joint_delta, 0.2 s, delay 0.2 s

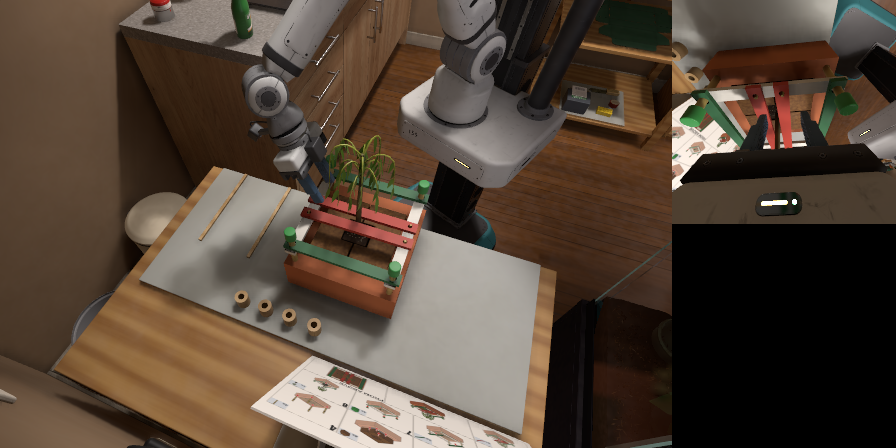R joints 10 28 106 23 62 -138, 527 -4 200, -17 38 -91, -91 -41 0, 47. Torso joints 489. Camera 857 387 797, -39 -42 -82, -72 70 -1

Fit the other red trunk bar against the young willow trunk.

R528463441475598517503
